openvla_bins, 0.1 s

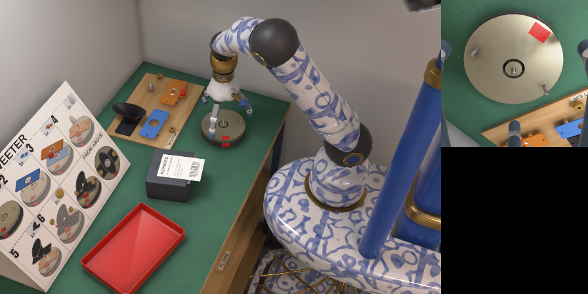R 5 -90 1518, -2 68 73, -99 10 -12, 142, tips 0 -82 146, 71 41 147, -71 41 147. Base. Camera 1946, 1 -67 -74

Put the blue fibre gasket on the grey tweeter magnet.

116 120 122 127 133 132 234 128 132 128 125 126 128 131 126 128 128 128 128
